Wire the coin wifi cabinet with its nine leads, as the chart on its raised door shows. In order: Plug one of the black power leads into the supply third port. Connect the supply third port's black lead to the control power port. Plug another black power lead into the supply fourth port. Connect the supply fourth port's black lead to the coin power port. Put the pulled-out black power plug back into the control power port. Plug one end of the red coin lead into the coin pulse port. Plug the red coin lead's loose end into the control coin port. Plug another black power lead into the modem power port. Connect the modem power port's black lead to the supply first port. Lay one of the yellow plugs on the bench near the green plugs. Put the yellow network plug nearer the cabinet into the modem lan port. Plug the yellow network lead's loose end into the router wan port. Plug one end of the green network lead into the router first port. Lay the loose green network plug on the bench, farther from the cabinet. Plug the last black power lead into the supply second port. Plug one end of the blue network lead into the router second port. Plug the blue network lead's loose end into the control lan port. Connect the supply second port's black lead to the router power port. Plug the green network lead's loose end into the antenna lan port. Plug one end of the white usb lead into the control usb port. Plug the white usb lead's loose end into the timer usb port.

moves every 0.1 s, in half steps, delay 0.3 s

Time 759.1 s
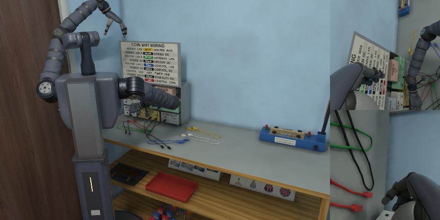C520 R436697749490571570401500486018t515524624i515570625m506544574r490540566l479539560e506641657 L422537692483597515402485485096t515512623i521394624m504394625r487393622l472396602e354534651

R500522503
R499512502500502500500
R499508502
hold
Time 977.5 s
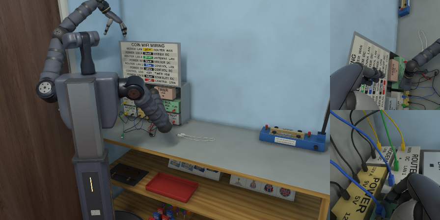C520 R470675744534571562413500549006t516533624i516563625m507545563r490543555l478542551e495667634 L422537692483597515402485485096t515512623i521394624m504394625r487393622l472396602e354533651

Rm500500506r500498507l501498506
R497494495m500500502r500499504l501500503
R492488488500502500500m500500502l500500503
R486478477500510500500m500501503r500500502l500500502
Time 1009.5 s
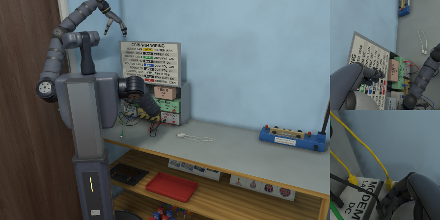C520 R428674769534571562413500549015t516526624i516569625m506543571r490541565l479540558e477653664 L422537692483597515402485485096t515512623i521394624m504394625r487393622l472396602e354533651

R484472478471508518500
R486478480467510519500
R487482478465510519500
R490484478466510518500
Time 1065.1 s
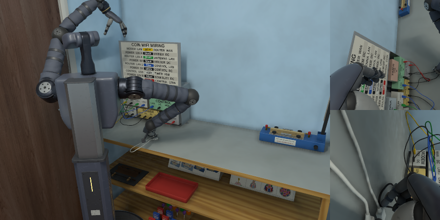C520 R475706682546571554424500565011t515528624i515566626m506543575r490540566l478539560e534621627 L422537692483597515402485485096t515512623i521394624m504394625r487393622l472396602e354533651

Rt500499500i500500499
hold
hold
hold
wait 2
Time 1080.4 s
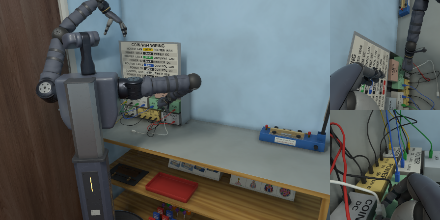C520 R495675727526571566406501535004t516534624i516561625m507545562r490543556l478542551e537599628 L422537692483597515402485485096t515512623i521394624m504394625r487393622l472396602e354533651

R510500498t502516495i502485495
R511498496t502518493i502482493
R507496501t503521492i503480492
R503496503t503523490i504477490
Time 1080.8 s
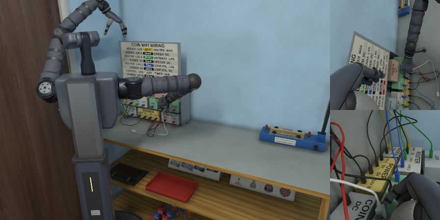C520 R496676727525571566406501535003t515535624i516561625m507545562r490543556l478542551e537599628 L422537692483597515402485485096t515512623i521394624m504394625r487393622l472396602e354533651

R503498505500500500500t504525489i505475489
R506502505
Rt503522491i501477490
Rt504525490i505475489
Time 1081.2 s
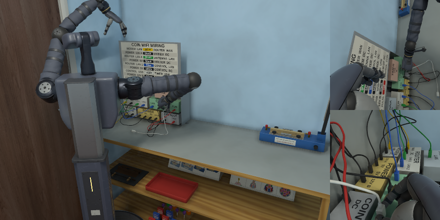C520 R496675727525571566406501535002t515535624i519560625m507545562r490543556l478542551e537597628 L422537692483597515402485485096t515512623i521394624m504394625r487393622l472396602e354533651

Rt504525489
hold
hold
R502502504500506500500t504528487i506472487
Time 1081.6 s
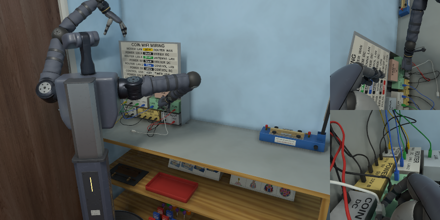C520 R496675728525571566406500535002t516536624i516560625m507545562r490543556l478542551e536597629 L422537692483597515402486485096t515512623i521394624m504394625r487393622l472396602e354533651

R503502505500512500500t504530485i506470485
R508502507500514500500
R508498507500518500500t504530485
R508498509501520498500i506469484
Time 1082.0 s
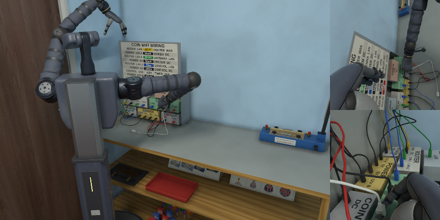C520 R496675728526571565407500537002t516536624i516560625m507545562r490543556l478542551e537601627 L422537692483597515402486485096t515512623i521394624m504394625r487393622l472396602e354534651

R514500512501514498500
R519500514
R521500516
R514502515t501528486
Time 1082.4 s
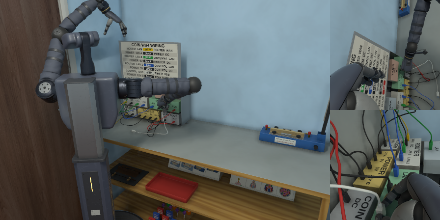C520 R496675728533571562412500547001t516537623i516561625m507545562r490543556l478542551e537605626 L422537692483597515402486485096t515512623i521394624m504394625r487393622l472396602e354533651

R518504513
R521504513
R519504514t499527487
hold
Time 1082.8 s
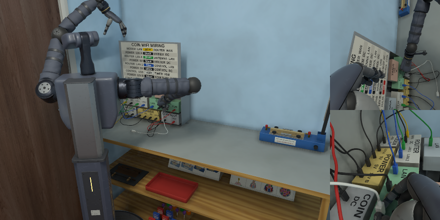C520 R497675729534571562412500548001t519537623i516561625m507545562r490543556l478542551e537605627 L422537691483597515402486485096t515512623i521394624m504394625r487393622l472396602e354533651

R512504508t500528486
R506502500
R504502498
hold
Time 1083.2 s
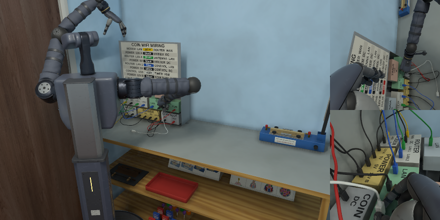C520 R497675729534571562412500548001t519538623i516562625m507545562r490543556l478542551e537605627 L422537691483597515402486485096t515512623i521394624m504394625r487393622l472396602e354533651

hold
hold
R513502506
R522502511
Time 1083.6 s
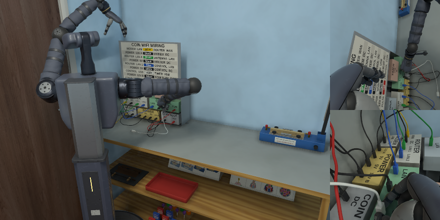C520 R497675729534571562412500548001t518538623i516562625m507545562r490543556l478542551e537605627 L422537692483597515402485485096t515512623i521394624m504394625r487393622l472396602e354534651

R525502514
R527502518
R528504516
R528504514
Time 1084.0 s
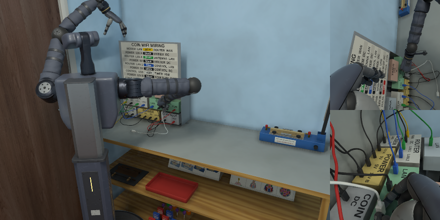C520 R497675729533571562412500548000t519538622i516562625m507545562r490543556l478542551e537604627 L422537691483597515402486485096t515512623i521394624m504394625r487393622l472396602e354533651

R524504515
R521502518
R518504519
R518506519
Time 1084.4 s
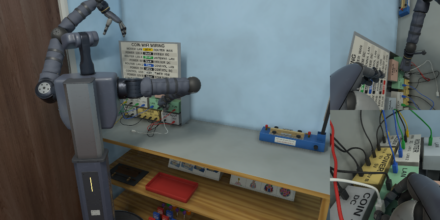C520 R498675730533571562412500547000t521540622i516563625m507545562r490543556l478542551e537604627 L422537691483597515402486485096t515512623i521394624m504394625r487393622l472396602e354533651

hold
R522506517
R525506517
R524504515
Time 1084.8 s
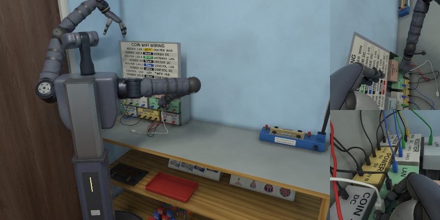C520 R498675730533571562412500548000t522540622i516563625m507545562r490543556l478542551e537604628 L422536691483597515402486485096t515512623i521394624m504394625r487393622l472396602e354533651

R515502507
R506504502
R504504501
hold
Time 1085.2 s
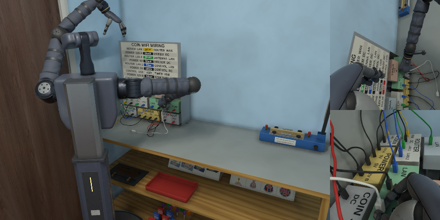C520 R498675730533571562412500547000t522540622i516563625m507545562r490543556l478542551e537604627 L422536691483597515402486485096t515512623i521394624m504394625r487393622l472396602e354534651

hold
hold
R498500499500502500500
R494500492
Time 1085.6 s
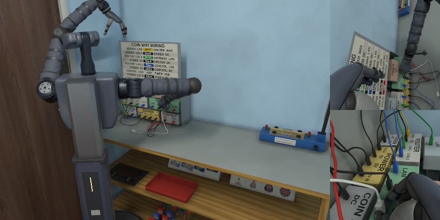C520 R497675730534571562412500548000t520540622i515563625m507545562r490543556l478542551e537605627 L422537692483597515402485485096t515512623i521394624m504394625r487393622l472396602e354534651

R495502490
R498502490t501524489i506469486
Rt501523489i506471487
R497500497t501525488i506470486
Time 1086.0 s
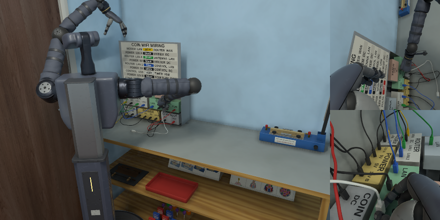C520 R497675729535571562413500549000t519539622i515563625m507545562r490543556l478542551e537605626 L423537692483597515402485485096t515512623i521394624m504394625r487393622l472396602e354533651

Rt500519492i504477491
Rt499511496i503484495m500500499
hold
hold
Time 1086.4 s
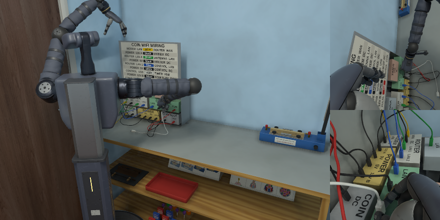C520 R497675728535571562413500549000t520539622i515563625m507545562r490543556l478542551e537605626 L422537692483597515402485485096t515512623i521394624m504394625r487393622l472396602e354533651

Ri502485495m500500501
hold
R501500498500494500500t500512496i502486496
R501500496500486500500t500511496i502487496
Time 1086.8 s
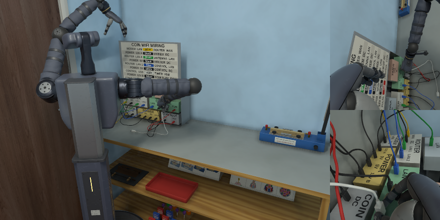C520 R497675728535571562413500549002t519537623i516563625m507545562r490543556l478542551e537605626 L422537692483597515402485485096t515512623i521394624m504394625r487393622l472396602e354533651

R500500494500480500500
R497500495500480500500
R497498495500486500500i502488496
R494500489t500510497
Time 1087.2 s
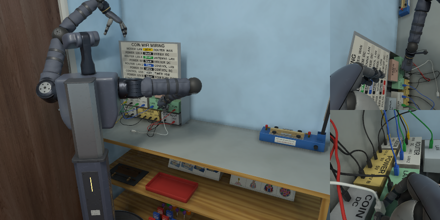C520 R497675728531571564410500543002t519537623i515563625m507545562r490543556l478542551e537603625 L422537692483597515402485485096t515512623i521394624m504394625r487393622l472396602e354534651

R493500486
R495500488
hold
hold
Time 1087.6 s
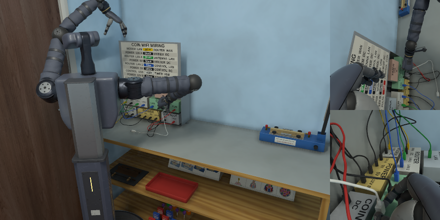C520 R495675726525571566406500535002t519537623i515563625m507545563r490543556l478542551e537601625 L422537692483597515402485485096t515512623i521394624m504394625r487393622l472396602e354534651

hold
R498500499
Rt501511496i501489497
hold
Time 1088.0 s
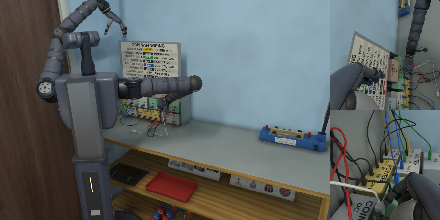C520 R495675725525571566406500535002t520537623i515563625m507545563r490543556l478542551e538601624 L422537692483597515402485485096t515512623i521394624m504394625r487393622l472396602e354533651

R500500500
hold
hold
hold
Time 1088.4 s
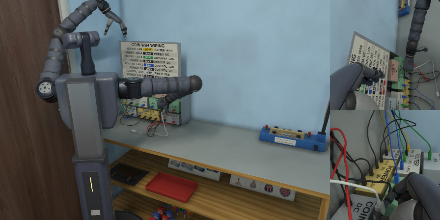C520 R495675725525571566406500535002t520538623i515563625m507545563r490543556l478542551e538601624 L422537692483597515402485485096t515512623i521394624m504394625r487393622l472396602e354533651

R495496493
R492490482t500508497i501491497
R489478461500506500500t499506498i501492498
R495470442500514500500t499505498i501493498
R531474434500522500500t498505499
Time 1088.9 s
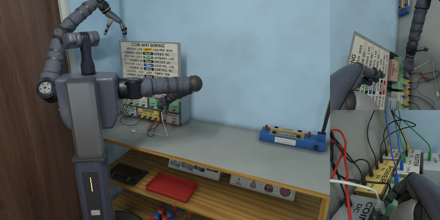C520 R494674723525571566406500535002t520538623i515563625m507545563r490543556l478542551e538601623 L422537692483597515402485485096t515512623i521394624m504394625r487393622l472396602e354534651

R568486437500528500500t498504499i501494499r500500501l500500501
R587510446500532500500t499505499m499500501
R589532456500532500500t499504499r500499501
R585554463500532500500m500499502r500499501l501499501
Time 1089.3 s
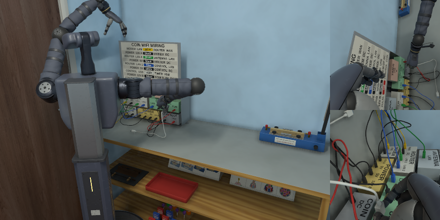C520 R501669710535571561413500549003t519536623i515563625m507545563r490543556l478542551e540601607 L422537692483597515402485485096t515512623i521394624m504394625r487393622l472396602e354534651

R578570465500534500500
R570580468500534500500i500495499r500500501
R560586473500532500500e502504534
R547586480500530500500m500500501e502494565
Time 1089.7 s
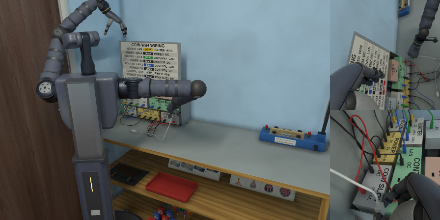C520 R519680701549571551427500569002t519536624i515563626m507544564r490542557l478541552e540602598 L422537692483597515402485485096t515512623i521394624m504394625r487393622l472396602e354534651

R532582485500526500500t500505498i501493498e500498579
R515566495500520500500t500507498i501492498m500501500r500500499e495506573
R504550498500512500500t501508497i501491497m500501499l500501499e494514556 Le503504500
R498530499500506500500t501510497i501490497m500501498e494512532
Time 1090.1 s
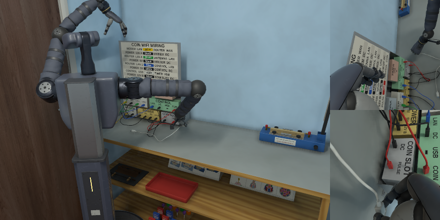C520 R531698696558571540444500583002t519536624i515563626m507544565r490542558l478541552e540603609 L423537692483597515402485485096t515512623i521394624m504394625r487393622l472396602e354533651

R497518497t499505498i500494498r500501499e495512515
R500506500t498503499i500496499m499500500e499504507
Ri501495499m500499502r500500501l501499501e499502504
hold
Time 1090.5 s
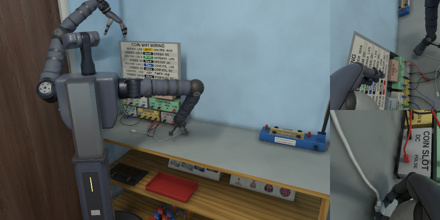C520 R531706695561571536448500586002t518537623i515563626m507545563r490543557l478542551e539605617 L422537692483597515402485485096t515512623i521394624m504394625r487393622l472396602e354534651

hold
Rl500500501
Ri500495499
Rt500501500i500498500
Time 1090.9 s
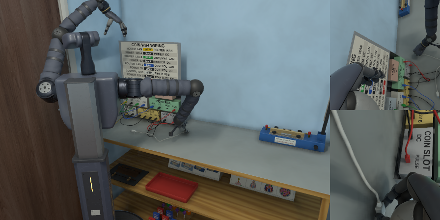C520 R531706696561571536449500586002t518536623i515564626m507544565r490543558l479541552e539605617 L422537692483597515402485485096t515512623i521394624m504394625r487393622l472396602e354534651

Rt500499500i500501500l500500499
Rt500497500i500502500
Rt500496500i500503499
Rt500495500i500504499
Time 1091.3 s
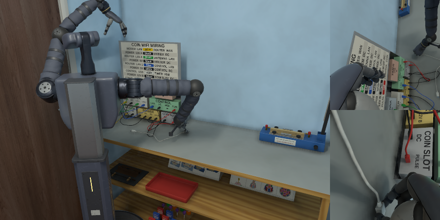C520 R531706696561571536448500586003t517536623i515565626m507544565r490543558l478541553e539605617 L422537692483597515402485485096t515512623i521394624m504394625r487393622l472396602e354534651

Rt499493501i500503500m500500502r500498503l500500503
Rt498492501i500501500m499501504r500498504l500499503
Rt499495501m499499507r500499503
R497494497m500500503r500500502l501498503
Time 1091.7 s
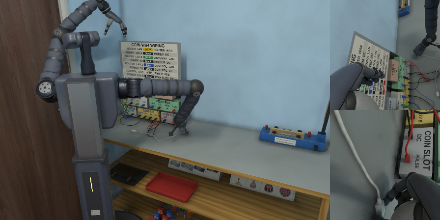C520 R531706696561571536449500586010t517531623i515569625m507544566r490542559l478541553e539605617 L422537692483597515402485485096t515512623i521394624m504394625r487393622l472396602e354534651

R491484495i500499500m500500502r500500502l501499503
R482464490m500500502l501499503
R476446487t499500500m500499503r500500502
R476440485m500500502r500500502l500500502
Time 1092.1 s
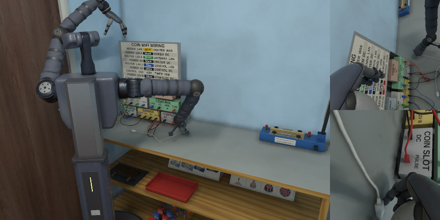C520 R531705695560571536449500586015t516526624i515569625m506544570r490541562l479539557e539605616 L423537692483597515402485485096t515512623i521394624m504394625r487393622l472396602e354534651

R478446486m500500502r500500502
R484464491
R491480495e502492489
hold
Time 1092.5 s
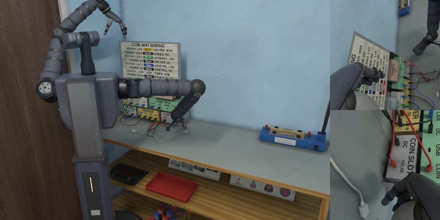C520 R526693692560571536449500586015t515526624i515568626m506543573r490541565l479539559e540602605 L422537692483597515402485485096t515512623i521394624m504394625r487393622l472396602e354534651

hold
hold
hold
R493494499t500499500i500501500
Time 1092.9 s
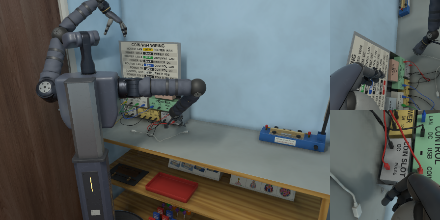C520 R525691691561571536449500586015t515526624i515568626m506543574r490541566l479539560e540601604 L422537692483597515402485485096t515512623i521394624m504394625r487393622l472396602e353533652

R483488498
R467482495500490500500
R453478491500480500500
R447474488500470500500
R448474489500464500500
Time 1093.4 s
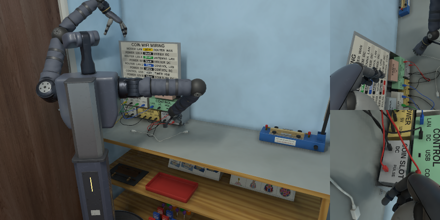C520 R521688691560571538446500584016t515525624i515569626m506543574r490541566l479539560e540601602 L422537692483597515402485485096t515512623i521394624m504394625r487393622l472396602e353533652

R450478491500460500500
R450482494500460500500
R447486497500460500500
R448488502502460501500
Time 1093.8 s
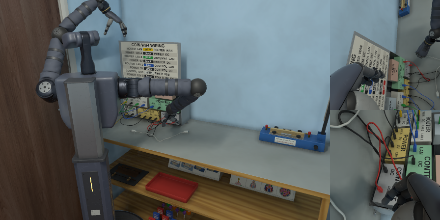C520 R509683689549571551427500568016t515525624i515569626m506543574r490541566l479539560e540599597 L422537692483597515402485485096t515512623i521394624m504394625r487393622l472396602e353533652

R448490505502460501500
R447494507500460500500
R445496508499462502500
R448498511499462502500
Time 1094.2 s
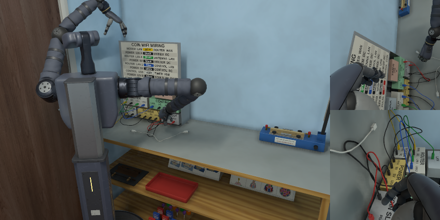C520 R497680690531570564410500544016t515525624i515569626m506543574r490541566l479539560e540598596 L422537692483597515402485485096t515512623i521394624m504394625r487393622l472396602e353533652

R455500509500468500500
R464500508500472500500
R468500509500476500500
R461502511500472500500
